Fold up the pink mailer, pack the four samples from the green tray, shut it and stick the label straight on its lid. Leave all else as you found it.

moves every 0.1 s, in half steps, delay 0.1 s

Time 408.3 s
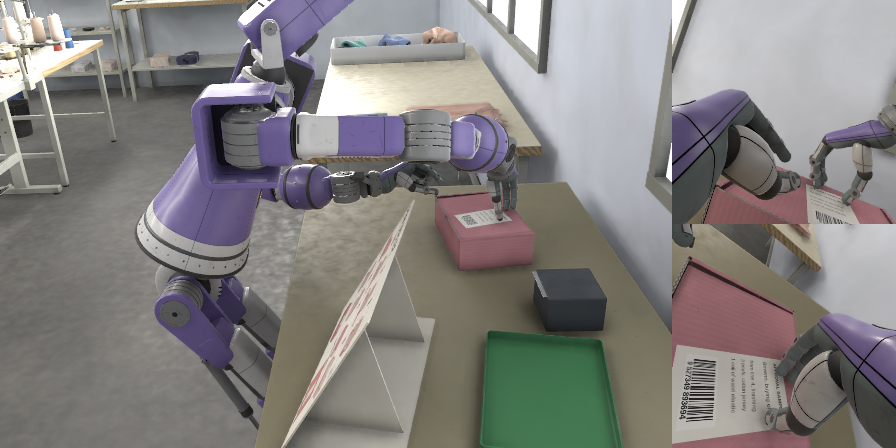C526 R589677620511599499532498595035t513521624i521570624m504571624r487574621e535604543 L553666635585534459447552434005t515468625i516439625m506456574r490460566e432668670

R497514504500508500500t502504501i500501501m500501501
R498514502502508500500t502502501i500503501
R498514502502506500500t502501501
R498514502500504500500t502500500i500504500m500501500
Rt503499500
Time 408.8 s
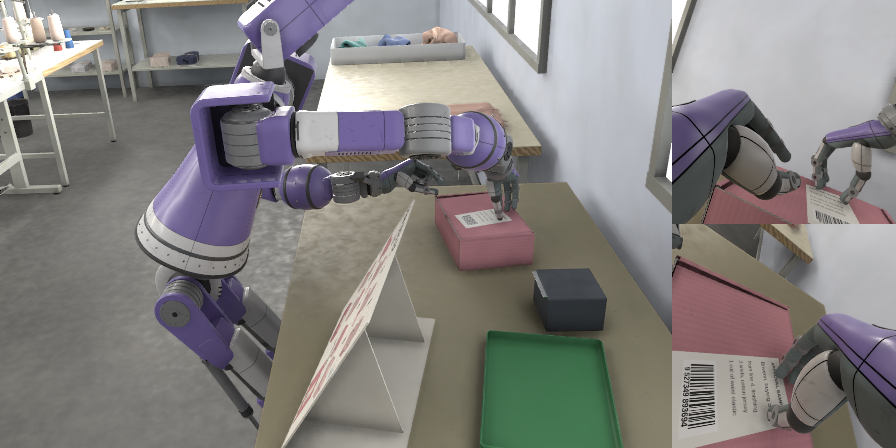C526 R589677620511599498538497592032t513524624i521569625m504572625r487574621e535601543 L553666635585534459447552434005t515468625i516439625m506456574r490460566e432668670

Rm500501500
Rt503499501i500503501
Rt503499501
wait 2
R498508500t503502500i500499500m500496500r500491500 L505506511505504505500
R498502500t504513498i500493499m500494499 L507508523509510509500
R494496499t505524493i500486497m500491498 L511512540515516512500
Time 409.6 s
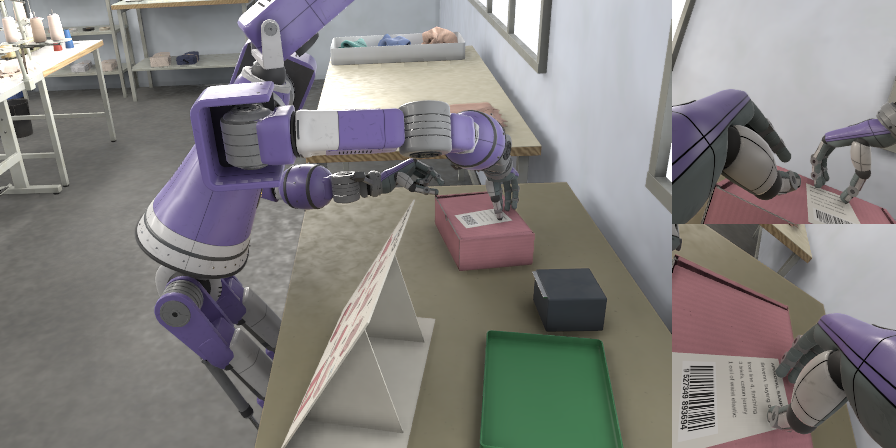C526 R589677620511599498539498592033t512523624i521570625m504572625r487572621e535600544 L553666635584536459446553435005t515468625i516439625m506456574r490460566e432667672

R486488496502502502500t504531489i499482495m500490497r500497500 L511514550520520515500
R475488489501502504500t503523490i499486495m500491497r500497500e499486476 L511516554522524517500
R466494483499502506500t498485506i500508503m500502502r500498500e498492467 L513516554522524519500
R468500486t499485507i501505503m500501503r500496500e498498469 L510514544518518517500
R483500494t499487507m500500503 L505508521
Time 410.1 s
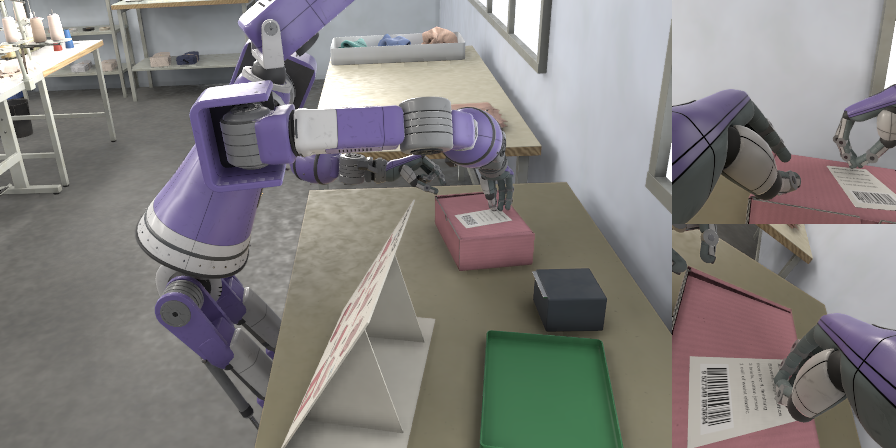C526 R584675618509600498540498592000t516547618i520558622m504560622r487563621e535598539 L555670648569554452428553456005t515468625i516439625m506456574r490460566e440651697

Ri500499501 L501502506504502503500
Rt500502500i500499500m500499500 L500500500
Rt499500500i500498500m500499500
R500500500t499500500 L500500500
R490500497t500499500 L502502512506506503500
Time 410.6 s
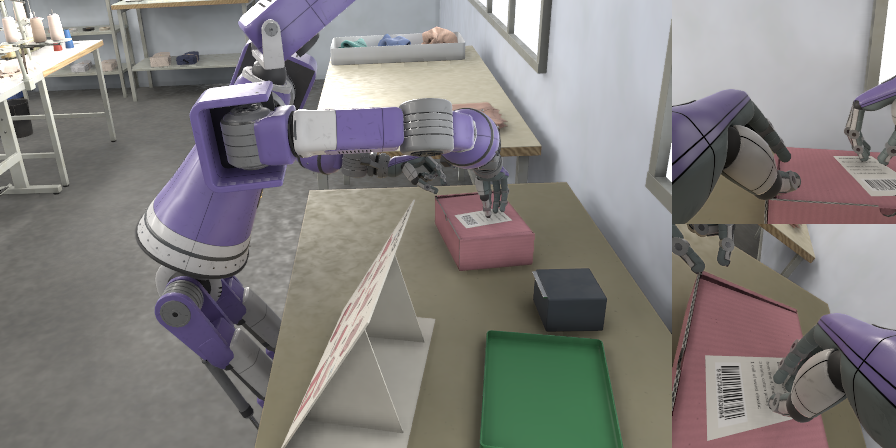C526 R582675617508600498540499592011t515535624i521561625m504560625r487560621e535597537 L556672650565559452424552461005t515468625i516439625m506456574r490460566e443645703

R477500491499502504500 L504508527511512508500
R468502486499502506500e497498475 L509514540516518514500
R462502483499502506500e496500469 L512516546520520517500
R460502483e496494471 L516518545520520517500
R464502485499502504500 L515522536516518514500
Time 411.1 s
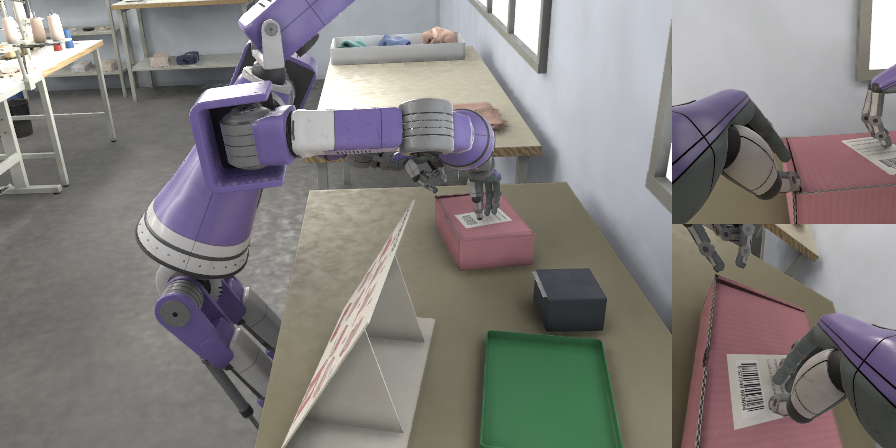C526 R575675615505600497541500591011t515534624i521560625m504560625r487560621e534596532 L557674658554569452416549476005t515468625i516439625m506456574r490460566e449632711

R473506488 L517530521511512510500
R487508494 L520536501
R496508497500500502500 L518532486
L513522482
L506512485
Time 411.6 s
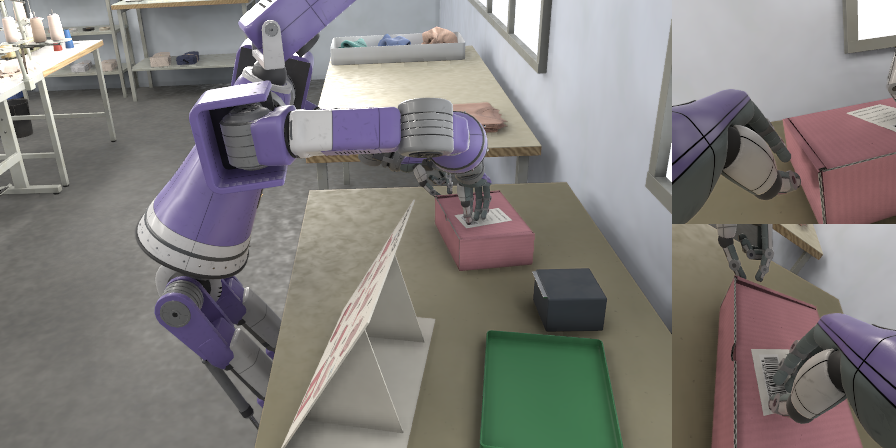C526 R570677612503600497542501591011t515534624i521560625m504560625r487560621e534595529 L562682661544576453411544488005t515468625i516439625m506456574r490460566e457630713

L502506488
hold
L501500496
hold
hold
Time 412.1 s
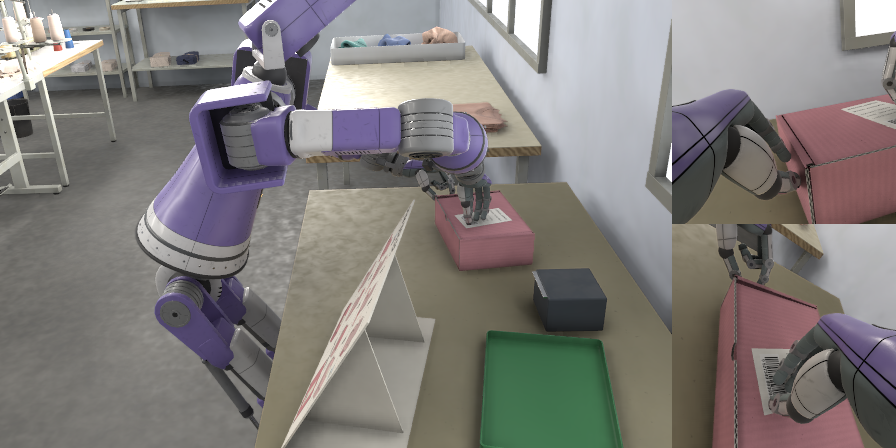C526 R570677612502600497542502591011t515534624i521560625m504560625r487560621e534595529 L562684659545577454411544488005t515468625i516439625m506456574r490460566e459632712

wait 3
L498500500
hold
hold
R500504500
R500508500
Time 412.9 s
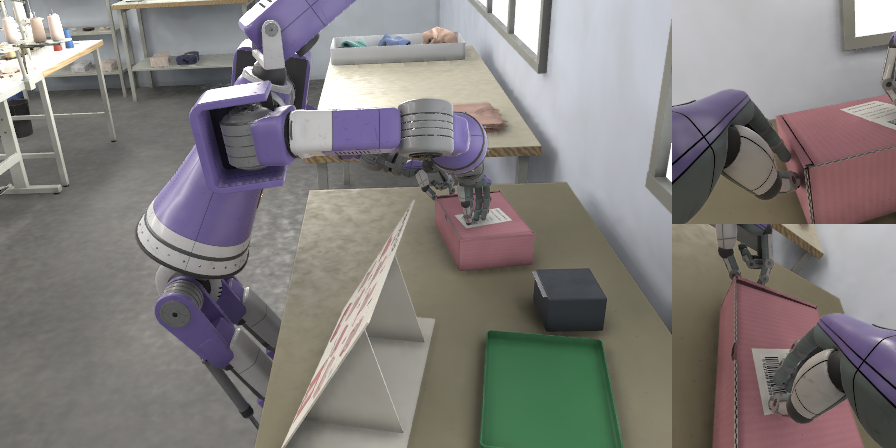C526 R570677612502600497542502591011t515534624i521560625m504560625r487560621e534595529 L562684659545577454411544488005t515468625i516439625m506456574r490460566e459632712

R500510500
R500510502
Ri500500501
R497508504
R497508506i500501501
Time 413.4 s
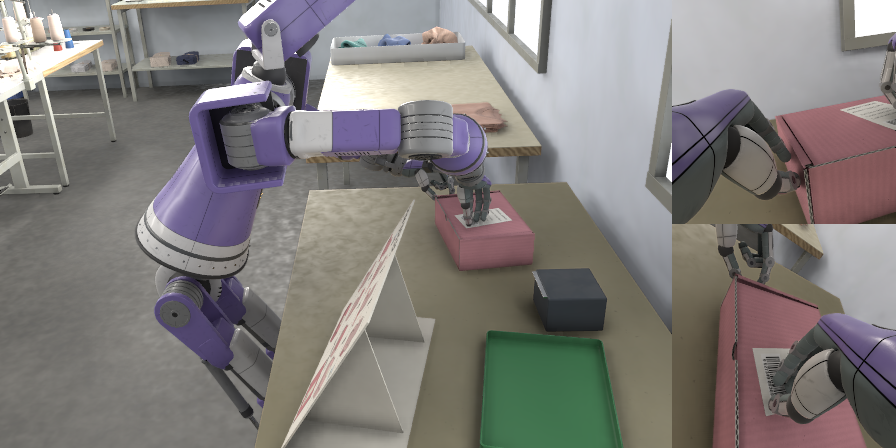C526 R570678612503600498542501591010t515534624i521558625m504559625r487560621e534596529 L562684659545577454411544488005t515468625i516439625m506456574r490460566e459632712

R497510508i500503501
R497508510
R497508510t501502500i500505501
R499508510i501505502m500502501
R499508508t502503500i501506502
